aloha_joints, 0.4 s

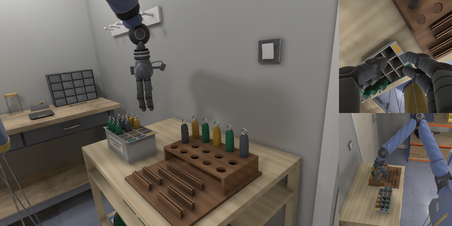R joints -25 124 21 125 -61 20 -77, 596 -447 236, 4 6 -100, -75 -66 -7, 30, tips 0 -27 177, 15 25 178, -15 26 178. Torso joints 708. Base. Camera 67 -1084 432, 68 67 -28, 68 -73 -10
[-0.436, 2.167, 0.367, 2.174, -1.061, 0.351, -1.341, 0.19, 0.000, -0.027, 0.177, 0.015, 0.025, 0.178, -0.015, 0.026, 0.178, 0.708, 0.000, 0.000, 0.000]

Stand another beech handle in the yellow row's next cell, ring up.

[-0.443, 2.126, 0.287, 1.997, -1.082, 0.363, -1.517, 0.20, 0.000, -0.027, 0.177, 0.015, 0.025, 0.178, -0.015, 0.025, 0.178, 0.709, 0.000, 0.000, 0.000]
